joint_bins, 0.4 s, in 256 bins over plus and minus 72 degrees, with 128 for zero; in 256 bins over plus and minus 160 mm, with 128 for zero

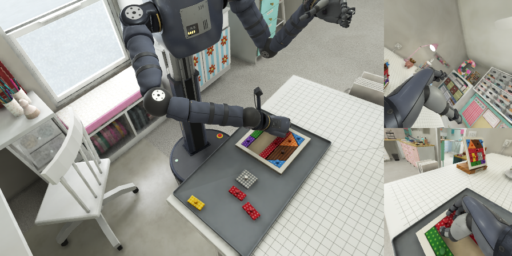R joints 66 18 -95 74 102 -29 5, 515 105 31, -38 39 -84, 71 70 0, 19, tips 15 23 125, 15 70 125, 6 43 74, -10 41 65, -21 39 59. L joints 17 21 18 127 74 -54 53, 510 222 433, 31 -95 5, -91 -31 -29, 96, tips 15 12 123, 21 -106 124, 4 -106 125, -13 -107 122, -28 -104 102. Torso joints 846. Camera 957 -444 794, -63 26 -74, 51 85 -14

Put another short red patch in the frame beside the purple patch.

134 131 125 134 128 129 135 43 128 129 128 128 128 128 128 128 128 128 128 128 128 128 128 128 128 128 128 128 128 128 255 128 128 128 128 128 128 128 128 128 128 128 128 128 128 128 128
